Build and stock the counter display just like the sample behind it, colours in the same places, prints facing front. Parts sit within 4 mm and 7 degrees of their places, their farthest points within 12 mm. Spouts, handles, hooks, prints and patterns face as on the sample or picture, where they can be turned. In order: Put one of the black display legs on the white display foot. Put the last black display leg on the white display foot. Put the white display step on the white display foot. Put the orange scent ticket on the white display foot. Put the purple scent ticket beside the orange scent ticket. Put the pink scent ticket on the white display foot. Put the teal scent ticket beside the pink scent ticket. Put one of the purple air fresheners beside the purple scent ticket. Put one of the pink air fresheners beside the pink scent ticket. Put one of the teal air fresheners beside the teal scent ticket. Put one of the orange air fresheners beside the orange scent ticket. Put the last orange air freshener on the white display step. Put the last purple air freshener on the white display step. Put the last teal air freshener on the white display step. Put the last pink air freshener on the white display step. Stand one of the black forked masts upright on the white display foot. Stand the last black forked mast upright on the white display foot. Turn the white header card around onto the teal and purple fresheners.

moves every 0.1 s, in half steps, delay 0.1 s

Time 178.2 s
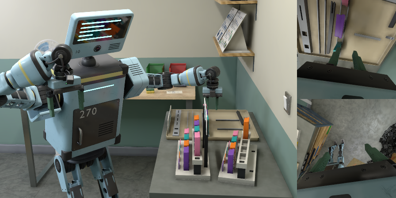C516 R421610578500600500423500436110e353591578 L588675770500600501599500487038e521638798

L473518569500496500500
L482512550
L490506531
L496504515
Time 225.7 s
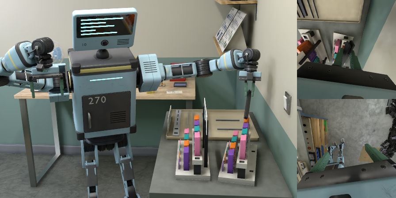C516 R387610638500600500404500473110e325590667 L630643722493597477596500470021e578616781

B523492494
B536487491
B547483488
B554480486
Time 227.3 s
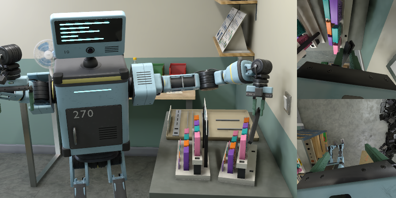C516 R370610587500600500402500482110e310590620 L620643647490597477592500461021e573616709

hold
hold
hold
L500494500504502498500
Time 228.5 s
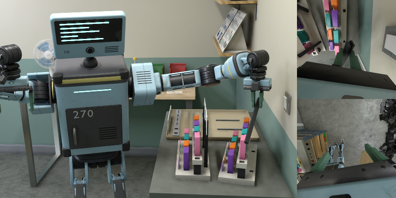C516 R370610586500600500402500482110e310590620 L618631643505600503588498452021e574607698

L497466495519506487500e489450483
L494462492526508485500e485440472
L492452488528510482500e480436468
L493452489530510480500e477442468
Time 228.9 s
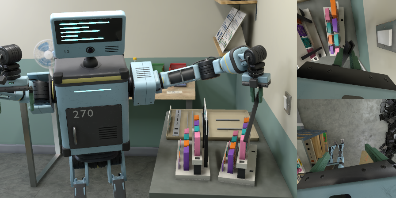C516 R370610586500600500402500482110e311590620 L617625642513598516585497447021e571596693

L493456489530510480500e476446467
L493462486528512479500e474444465
L493470484528512479500e472450468
L493472484526512478500e469450471
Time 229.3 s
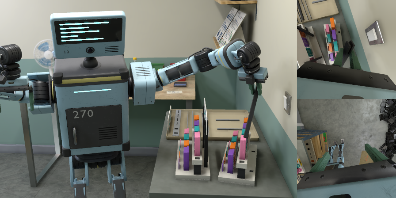C516 R370610586500600500402500482110e311590620 L616615639529589536580498440021e566584685

L494478485526510478500e466454472
L493482486525510477500e466456472
L493490486525512477500e471466473
L494496485524512478500e479480472
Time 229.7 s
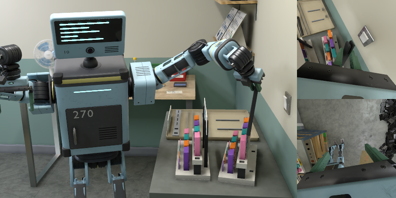C516 R370610586500600500402500482110e311591620 L614609635549571551574498432021e559573679

L494514485521510481500
L496532489516506484500
L498558493511504491500
L500584497
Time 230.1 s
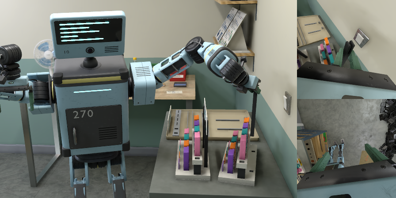C516 R370610586500600500402500482110e311590620 L613612632562554557568499427021e556571674

L500602500
L500608500
L498606499
L498596499e514542480
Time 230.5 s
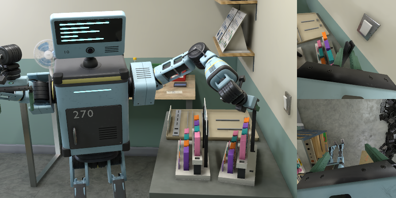C516 R370610586500600500402500482110e311591620 L613630632563552558567500426021e559578670

L500578500e512536486
L500552500e506524487
L500526500e504512495
L500512500
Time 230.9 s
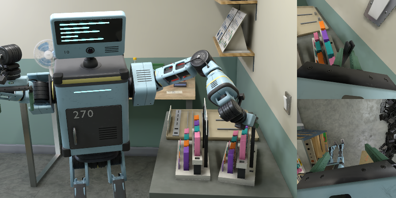C516 R370610586500600500402500482110e311591620 L613650632563552558568500426021e561585666

L500500500
hold
hold
hold
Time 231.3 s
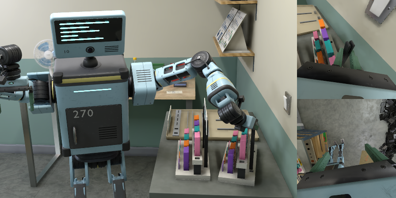C516 R370610586500600500402500482110e310590620 L613651632563552557567500426021e562586666

hold
L503506500
L503510500
L503506500
hold
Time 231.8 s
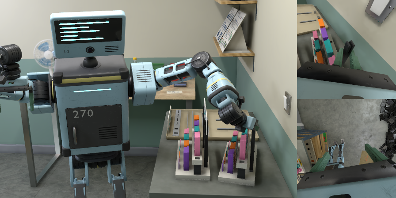C516 R370610586500600500402500482110e310590620 L613652632563552557567500426021e562587666

L500500500
hold
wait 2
L500502500
L500506500
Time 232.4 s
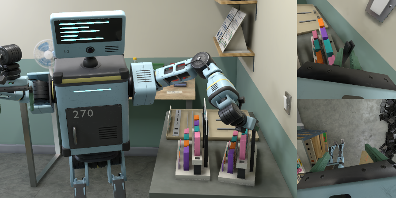C516 R370610586500600500402500482110e310590620 L614653632563552557567500426021e562587666

L500508500
L500510500
L500512500
L500512500
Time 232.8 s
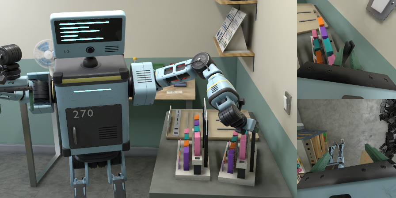C516 R370610586500600500402500482110e310590620 L614655632563552557567500426021e562588665

L500512500
L500514500500500500500
L500516500
L500518500500500500500
